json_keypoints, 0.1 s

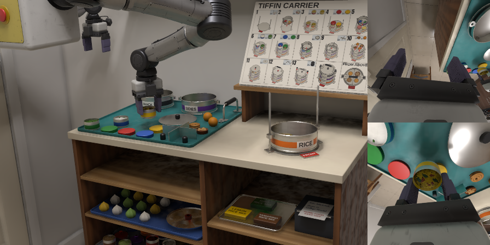R 373 -122 79, 1 0 -100, 86 -51 1, 53. L 559 300 238, 0 0 -100, 0 -100 0, 94. Base. Camera -860 -1215 532, 76 58 -29, 60 -80 -5
{"right": {"points": [371.9, -122.2, 199.2, 341.1, -103.5, 79.0, 404.2, -140.9, 79.4]}, "left": {"points": [559.1, 300.0, 358.0, 559.0, 242.9, 238.1, 558.9, 356.9, 237.9]}, "base": [0.0, 0.0, 0.000]}

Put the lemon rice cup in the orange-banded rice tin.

{"right": {"points": [382.6, -167.3, 207.3, 357.0, -145.9, 87.1, 409.4, -188.9, 87.5]}, "left": {"points": [559.1, 299.8, 358.5, 559.1, 242.7, 238.5, 559.0, 356.7, 238.4]}, "base": [-0.1, 0.0, 0.000]}
